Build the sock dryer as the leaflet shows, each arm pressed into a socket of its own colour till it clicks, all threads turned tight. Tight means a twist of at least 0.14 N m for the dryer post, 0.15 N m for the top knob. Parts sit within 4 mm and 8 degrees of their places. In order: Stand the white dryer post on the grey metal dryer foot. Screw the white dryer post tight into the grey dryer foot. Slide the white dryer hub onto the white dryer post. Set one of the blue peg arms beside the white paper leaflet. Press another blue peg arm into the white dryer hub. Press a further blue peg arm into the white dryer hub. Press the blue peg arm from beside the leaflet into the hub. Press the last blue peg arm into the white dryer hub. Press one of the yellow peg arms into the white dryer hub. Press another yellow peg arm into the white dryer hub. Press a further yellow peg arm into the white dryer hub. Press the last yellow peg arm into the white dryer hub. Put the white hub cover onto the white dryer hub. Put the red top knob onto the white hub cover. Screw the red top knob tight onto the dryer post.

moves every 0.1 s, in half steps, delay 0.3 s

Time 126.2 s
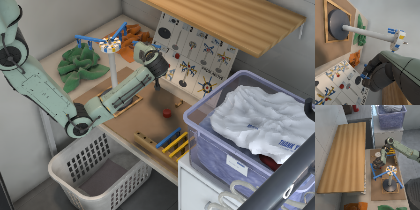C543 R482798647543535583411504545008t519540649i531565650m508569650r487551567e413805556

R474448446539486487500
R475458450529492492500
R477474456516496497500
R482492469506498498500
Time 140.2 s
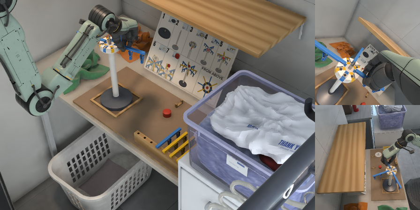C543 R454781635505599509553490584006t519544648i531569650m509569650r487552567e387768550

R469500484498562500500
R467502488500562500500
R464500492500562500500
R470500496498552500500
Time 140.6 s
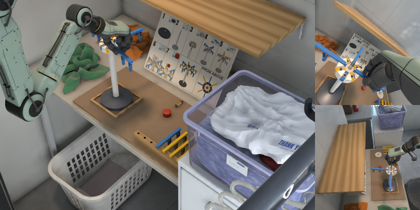C543 R449781629508599506585490551006t519544648i531569650m509569650r487552567e380769544

R480500501498536500500
R488500503498520500500
hold
R500500502500502502500
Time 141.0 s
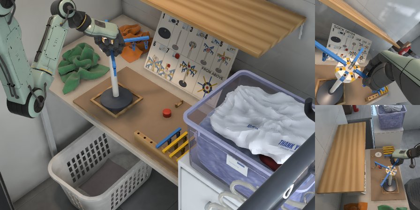C543 R442781627511599502599489512006t519544648i531568650m509569650r487552567e380769547

R500500502
hold
hold
hold
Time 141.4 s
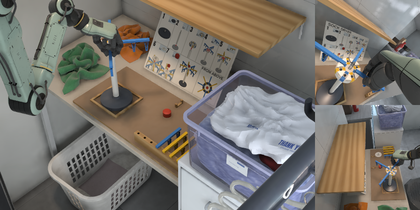C543 R441781627510599501599490506006t519544648i531568650m509569650r487552567e381769549

R500502502
R500510500498500498500
R500518500
R500524502
R500528502
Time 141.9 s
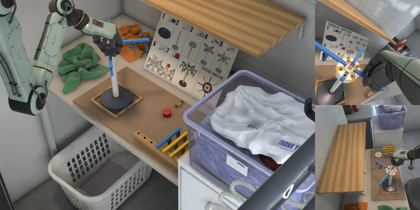C543 R441781627511599501599489506006t519544648i531568650m509569650r487552567e381769549

R500528502
R502518502
R500502502
R500490502
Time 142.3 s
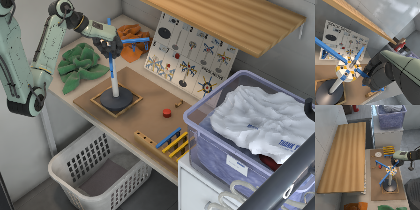C543 R441783627512599501599488506005t519544648i531568650m509569650r487552567e380769548

R500490502
hold
R500496500
hold
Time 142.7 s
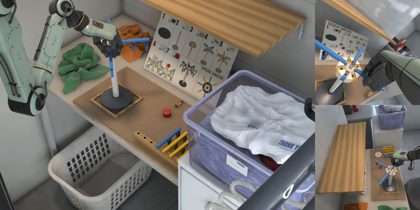C543 R441782627511599500599489506006t519544648i531568650m509569650r487552567e380769548

hold
hold
Rt502516495i498492497m499492497
Rt501500500i500501500m500499500
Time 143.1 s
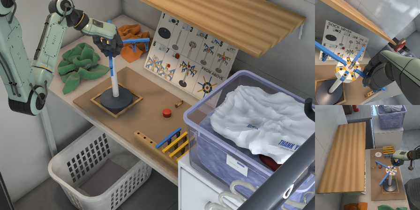C543 R441781627511599500599489506006t519544648i531568650m509569650r487552567e381769549

Rt500499500m500501500
Ri500501500
Rt500500499i500501500m500501500
Ri500501500m500501500
Rt500496500i500505500m500505500r500500501
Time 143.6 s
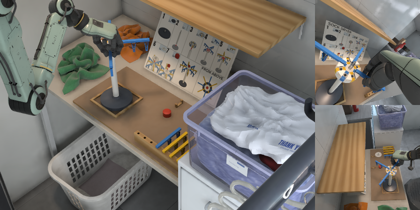C543 R441781627511599500599489506010t519541649i531570650m509571651r487552567e381769549

Rt500495500m500505499r500498505
Rm499503499r500499506
Rt501498501r500499506
R500492500t501500500r500499506
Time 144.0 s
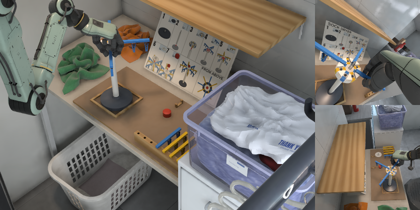C543 R441781627511599500599489506015t519540648i531573650m509574650r487552568e381769549

R500478500r500498505
R507468492r500498505
R522466475
R541482453500508500500
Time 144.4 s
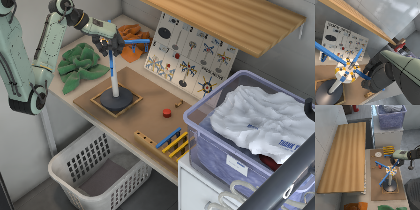C543 R441780627511599500599489506020t520537649i531575650m508576650r487550576e381769549

R563510428500518500500
R576536415500526500500
R578554411500534500500
R576566413500538500500
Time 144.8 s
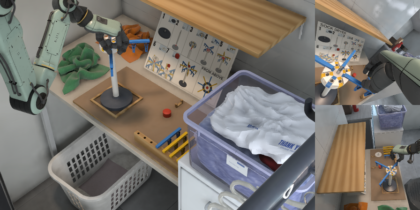C543 R448775620511599500599489502019t520537648i531575650m508576650r487548580e382769550

R576574417498540498500
R574580419498540498500
R570584421500540498500
R567590424500540498500
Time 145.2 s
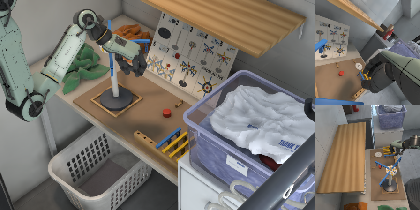C543 R465787600509600498597491477019t520537648i531575650m508576650r487548580e380769544

R565596428498540498500
R559600436498538498500
R550604445498532498500
R537600458498524496500
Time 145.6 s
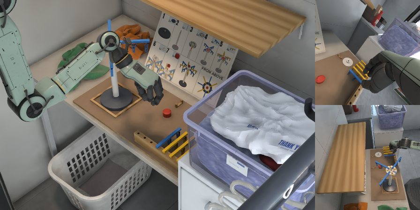C543 R480806583508600495585491449019t520537648i531575650m508576650r487548580e381769544

R524588474500514496500
R511566487500506498500
R502544494
R500526500
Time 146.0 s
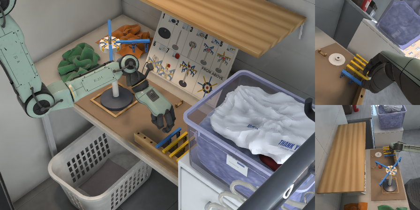C543 R490828572507600493573490432019t520537648i531575650m508576650r487548580e388768548

hold
hold
R500500500
hold
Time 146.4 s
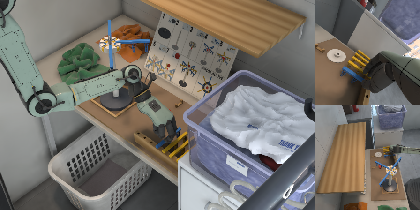C543 R491837571507599493571490431019t520537648i531575650m508576650r487548580e390768549

R500502500500498500500
R498504500500494500500
R498512498500492500500
R498524498
R498526500500496500500t500502500i500495499m500497500
R498518502500490500500t500504500i500493499m500496500
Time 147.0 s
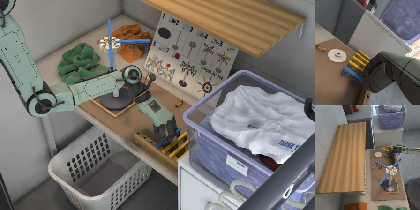C543 R491837571508599493573490432019t520537648i531575650m508576650r487548580e389768548

R496510502500488500500m500496500
R498506502t500503500i500496500m500496500
R500504500500496500500t500498500i500501500m500496500
R500504500m500496500
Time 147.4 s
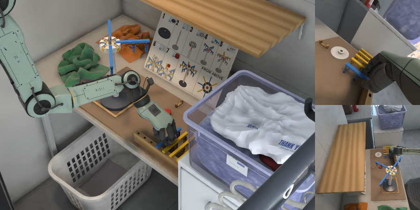C543 R491842571508599493577490437015t520539648i531572650m508573649r487548580e388768548

Rm500496500
Rm500496500
Rt500506499i499498500m500498499r500500499
R498496500t501518495i498492497m500494496r500500497
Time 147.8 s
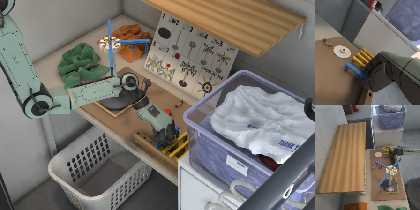C543 R491843571508599493579489440012t520539648i531570650m508569650r487548580e387768547

R498484500t503528490i497487495m499489493r500500496
R500462500t503528489i498487495m499486492
R500438500i498487495m499485493r500500497
R498416502500494500500m499486493r500500497
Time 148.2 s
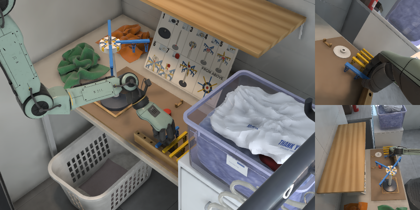C543 R490842571508599493579489440008t520541648i530569649m508568650r487548579e387768547

R494396506500482500500r500500497
R491386509500470500500r500500497
R485386513500456500500r500501497
R483390519500446500500
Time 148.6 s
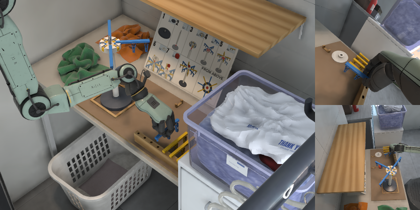C543 R490829571509599494580489441006t520542648i530568649m509567649r487549574e384769545

R476394524500440500500r500501497
R472396530500436502500
R465396538500434502500
R457398545500432500500r500501498
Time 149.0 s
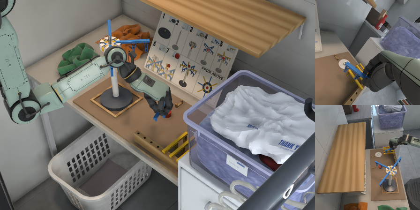C543 R487804574510599497594489469006t520543648i530568649m509567649r487549571e377769541

R446404558502428500500
R437410568502424502500
R430422577500424502500
R424436583500424502500
